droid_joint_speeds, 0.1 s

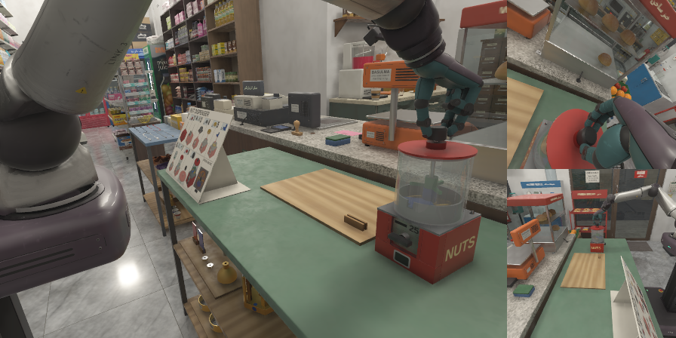R joints 57 57 70 75 106 -50 -143, 677 -209 268, 0 0 -100, 95 -32 0, 25, tips 15 26 124, 24 66 125, 6 66 125, -10 42 56, -22 41 51. Torso joints 720. Base. Camera 128 -511 391, 45 84 -31, 87 -50 -7

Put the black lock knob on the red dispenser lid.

[-0.78, -0.21, -0.71, -0.28, -0.24, -0.91, 2.07, 0.90, 0.000, 0.000, 0.000, 0.000, 0.000, 0.000, 0.000, 0.000, 0.000, 0.000, 0.000, 0.000, 0.000, 0.000, 0.000, -0.001, 0.000, 0.000, 0.00]
